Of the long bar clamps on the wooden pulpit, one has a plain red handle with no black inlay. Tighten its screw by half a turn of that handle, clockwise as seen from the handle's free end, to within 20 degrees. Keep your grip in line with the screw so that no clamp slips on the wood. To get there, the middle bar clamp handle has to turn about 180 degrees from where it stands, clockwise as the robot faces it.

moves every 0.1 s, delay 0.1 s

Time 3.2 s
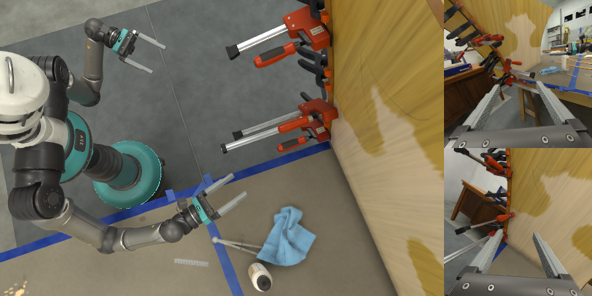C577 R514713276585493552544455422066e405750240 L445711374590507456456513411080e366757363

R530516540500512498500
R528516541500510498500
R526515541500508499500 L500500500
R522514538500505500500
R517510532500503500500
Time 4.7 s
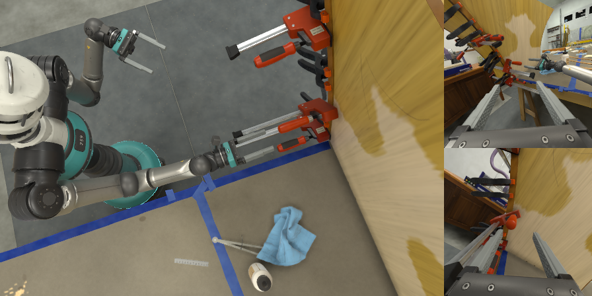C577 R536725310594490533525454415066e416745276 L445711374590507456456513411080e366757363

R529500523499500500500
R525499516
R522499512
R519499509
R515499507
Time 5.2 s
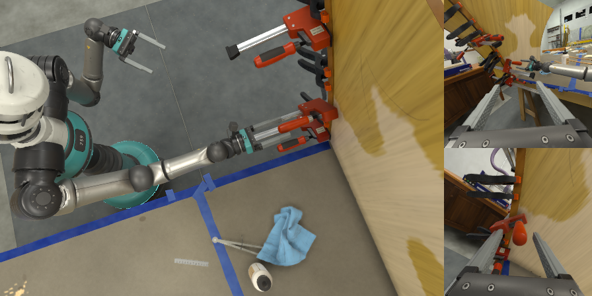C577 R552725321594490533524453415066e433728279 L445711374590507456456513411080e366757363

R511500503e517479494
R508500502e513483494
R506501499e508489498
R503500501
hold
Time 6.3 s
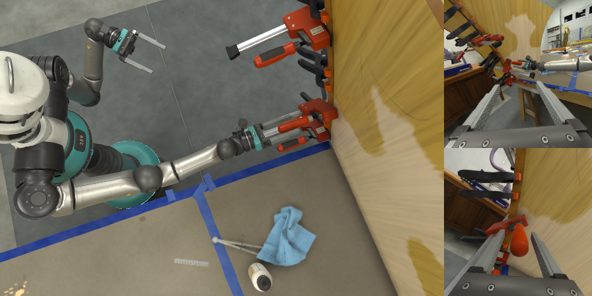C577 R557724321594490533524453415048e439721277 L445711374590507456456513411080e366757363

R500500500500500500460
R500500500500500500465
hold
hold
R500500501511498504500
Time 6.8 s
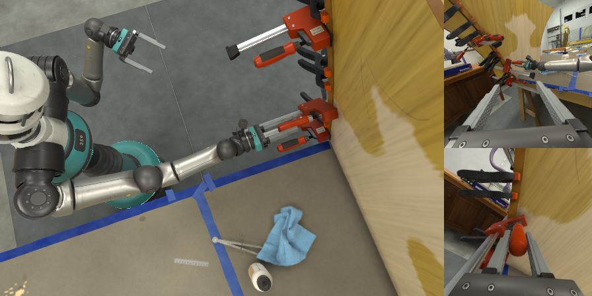C577 R557724321594490532524453415033e439721277 L446711374590507456456513411080e366757363

R500500501524497509500
R500500501538495514500
R500500501546494517500
R499500501550493518500
R499500502551493519500
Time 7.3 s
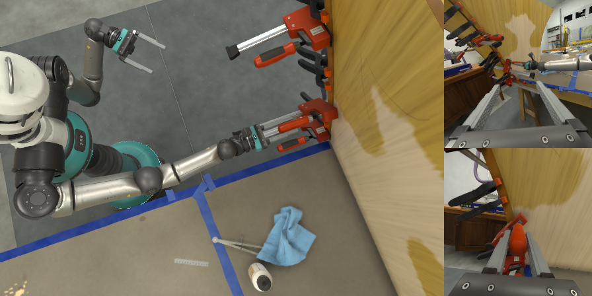C577 R557724321594490532532505406033e439720276 L445711374590507456456513411080e366757363

R499500502551492519500
R499500502551493518500
R499499502551493518500
R499499503551493518500
R499499503551493518500
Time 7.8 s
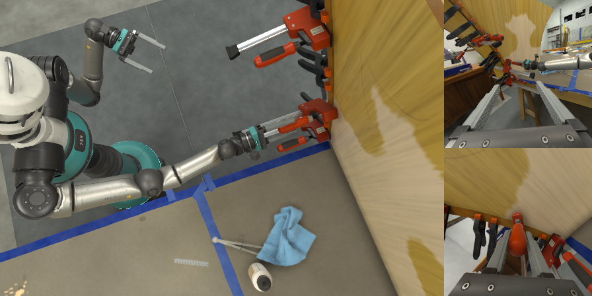C577 R557724321594490532524586456033e440719274 L446711374590507456456513411080e366757363

R499499503551493518500
R499498503551493518500
R499498503551493518500
R499498503551493518500
R499498503549493518500
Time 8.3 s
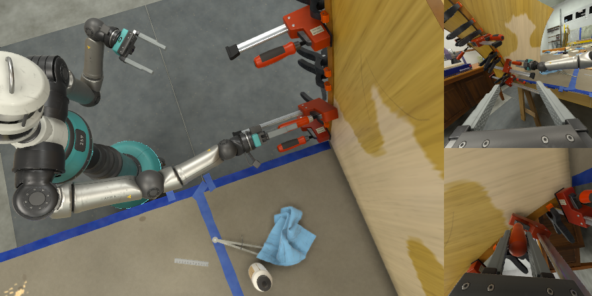C577 R557724321594490532494588547033e441718273 L446711374590507456456513411080e366757363

R499498503540494514500
R499497503528495510500
R499497502515496506500
hold
R499497502502498501500
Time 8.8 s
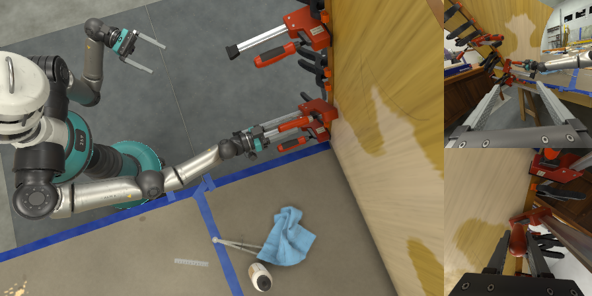C577 R557725321594490531476541588033e441718273 L446711374590507456456513411080e366757363

hold
hold
R499497502501498501533
hold
hold
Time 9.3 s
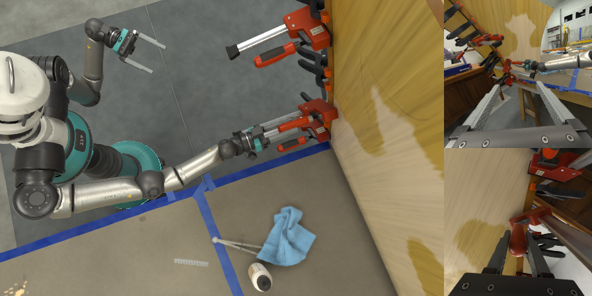C577 R557724321594489532475540588038e441718273 L446711374590507456456513411080e366757363

R500501499
hold
hold
R499501500
R495502500
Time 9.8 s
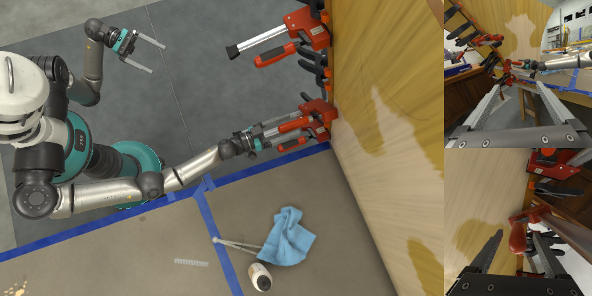C577 R557724321594490533474540588066e441718272 L445711374590507456456513411080e366757363

R490502496e488522494
R485503489e483531488
R480506484e481532480
R477511477
R477515473
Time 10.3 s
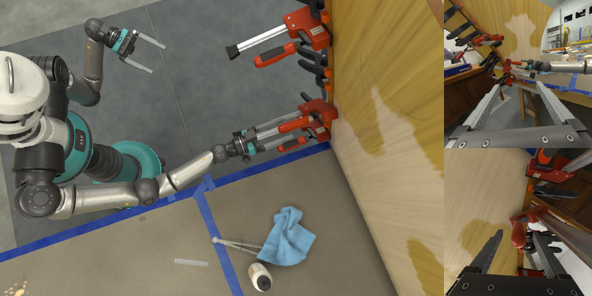C577 R551726318594490533473540588066e435730267 L446711374590507456455513411080e366757363

R482516474
R488514478
R493511484
R496508488
hold
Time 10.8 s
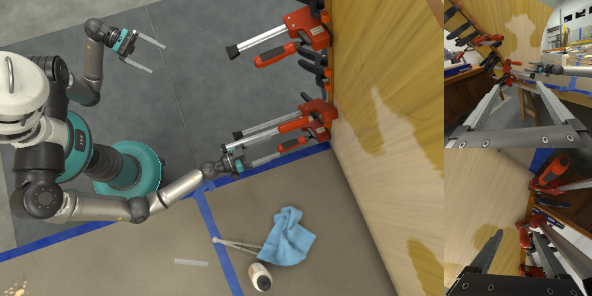C577 R542733305594490533473540588066e426739254 L445711374590507456455513411080e367757363

R500501499
hold
hold
hold
hold
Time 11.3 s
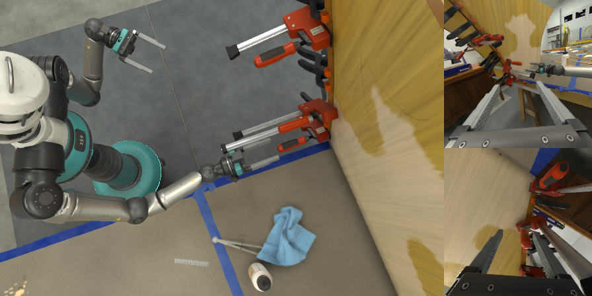C577 R542734303594490533473540588066e425740254 L445711374590507456456513411080e366757363

hold
hold
hold
hold
hold
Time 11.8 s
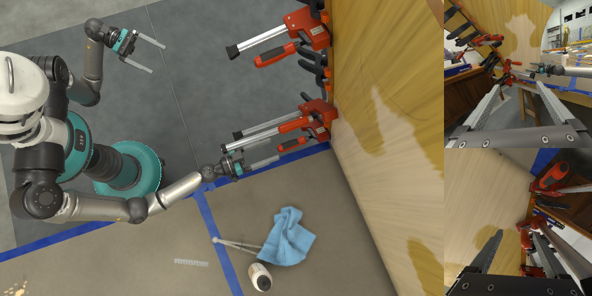C577 R542735304594490533473540588066e425740254 L445711374590507456456513411080e366757363

hold
hold
hold
hold
hold
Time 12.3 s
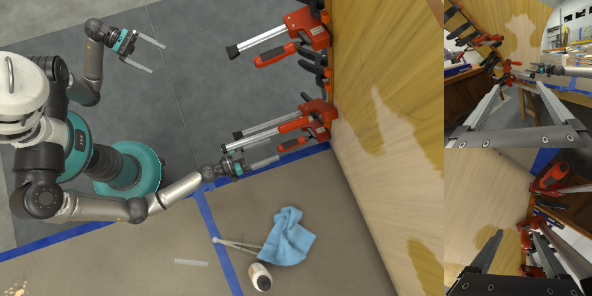C577 R542735304594490533473540588066e425740254 L445711374590507456456513411080e366757363

done
